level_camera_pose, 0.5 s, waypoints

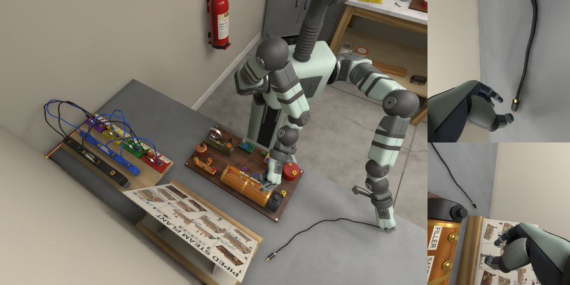R 138 794 295, -56 82 -12, 8 -9 -99, 14, tips 12 21 105, 13 58 105, 6 36 62, -8 34 56. L 630 954 178, 62 77 -17, 26 0 96, 17, tips 13 -19 105, 13 -60 106, 6 -37 62, -8 -33 55. Base. Camera 994, -4 86 52, 100 5 0
R535699324444582488508491401014t500500500i500500500m500500500r500500500 L658739294562577483526500596017t500500500i500500500m500500500r500500500 B500500500

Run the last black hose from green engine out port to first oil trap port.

R546707281441578480529497404014m500501500r500499500
